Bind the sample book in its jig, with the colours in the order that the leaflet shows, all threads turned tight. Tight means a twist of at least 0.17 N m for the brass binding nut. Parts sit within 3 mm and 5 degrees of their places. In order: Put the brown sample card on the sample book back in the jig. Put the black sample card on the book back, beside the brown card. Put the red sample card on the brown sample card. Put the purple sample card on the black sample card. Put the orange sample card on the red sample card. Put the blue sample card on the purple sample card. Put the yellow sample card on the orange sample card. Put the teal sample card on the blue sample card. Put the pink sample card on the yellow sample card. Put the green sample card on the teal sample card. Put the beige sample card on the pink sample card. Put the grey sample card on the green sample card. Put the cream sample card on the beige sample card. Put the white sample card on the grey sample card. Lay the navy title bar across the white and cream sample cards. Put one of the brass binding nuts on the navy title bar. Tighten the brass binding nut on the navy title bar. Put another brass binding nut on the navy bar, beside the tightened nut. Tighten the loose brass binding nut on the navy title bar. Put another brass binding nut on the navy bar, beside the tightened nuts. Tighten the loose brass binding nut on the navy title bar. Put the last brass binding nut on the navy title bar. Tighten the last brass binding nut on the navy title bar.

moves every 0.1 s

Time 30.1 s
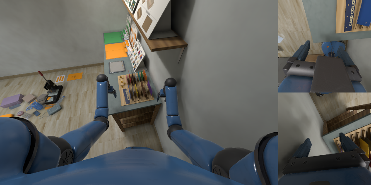C554 R555679355500600500400500506094e555646279 L434683368500600500600500494094e443643291

hold
B500501499
B500505498
B501509496
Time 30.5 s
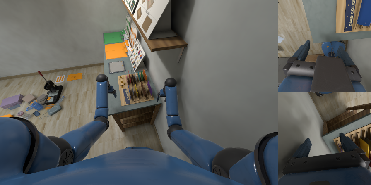C554 R555679355500600500400500506094e555646279 L433683368500600500600500494094e442643291

B502514494
B502519492
B502523490
B503527487
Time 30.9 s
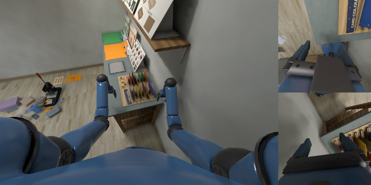C554 R555679355500600500400500506094e556646279 L434683368500600500600500494094e444643290

B503531485
B503536484
B504539483
B505543480
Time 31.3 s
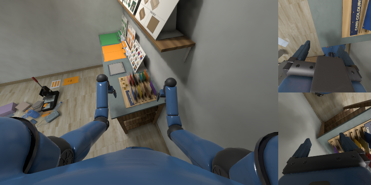C554 R555679355500600500400500506094e554646279 L434683368500600500600500494094e442643291

B505546479
B505550478
B506552476
B506555474
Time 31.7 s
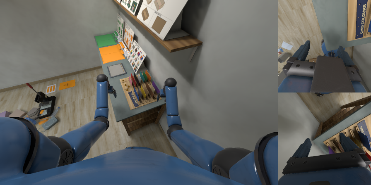C554 R555679355500600500400500506094e558646279 L434683368500600500600500494094e445643290

B506557474
B507560473
L499500500 B507561472
B507563471
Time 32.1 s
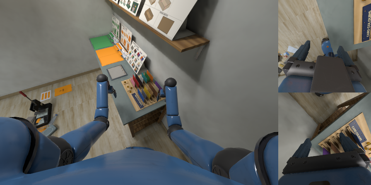C554 R555679355500600500400500506094e558646279 L434683368500600500600500494094e445643290

B507565471
B508566471
B508565470
B508565470
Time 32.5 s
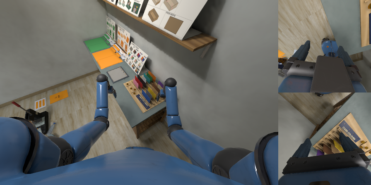C554 R555679355500600500400500506094e558646279 L434683368500600500600500494094e446643290

B507566470
B507566470
B507565470
B507564471
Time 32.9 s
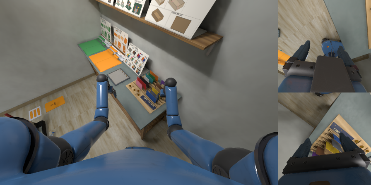C554 R555679355500600500400500506094e555646279 L434683368500600500600500494094e443643291

B507563472
B507560472
B507558473
B507557474
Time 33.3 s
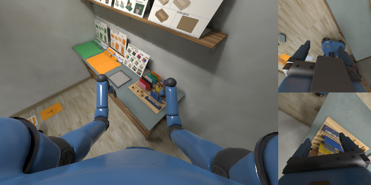C554 R555679355500600500400500506094e558646279 L434683368500600500600500494094e445643290

B506555475
B505551477
B505548478
B505545479
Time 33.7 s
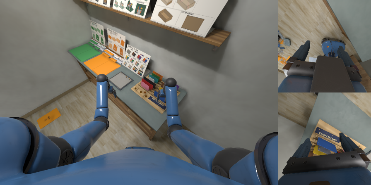C554 R555679355500600500400500506094e556646279 L434683368500600500600500494094e443643291

B504542481
B504538483
B504534485
B503529487
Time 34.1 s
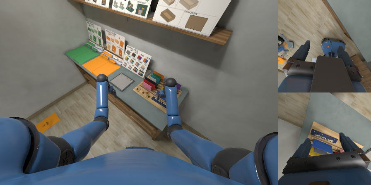C554 R555679355500600500400500506094e557646279 L434683368500600500600500494094e444643290

B502525488
B502521490
B502517492
B501513494
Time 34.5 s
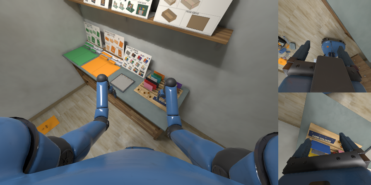C554 R555679355500600500400500506094e556646279 L434683368500600500600500494094e443643291

B500508497
B500503499
B502502499
B504505498
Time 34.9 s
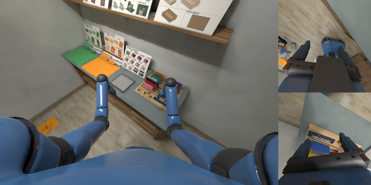C554 R555679355500600500400500506094e555646279 L434683368500600500600500494094e442643291

B506509497
B509514496
B512518494
B514522493
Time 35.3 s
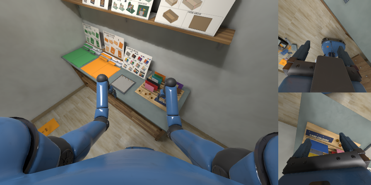C554 R555679355500600500400500506094e556646279 L434683368500600500600500494094e443643290

B516525492
B519528491
B521531489
B523535488
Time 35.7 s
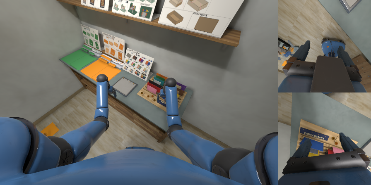C554 R555679355500600500400500506094e556646278 L434683368500600500600500494094e443643290

B525538487
B527540487
B529543486
B531546485
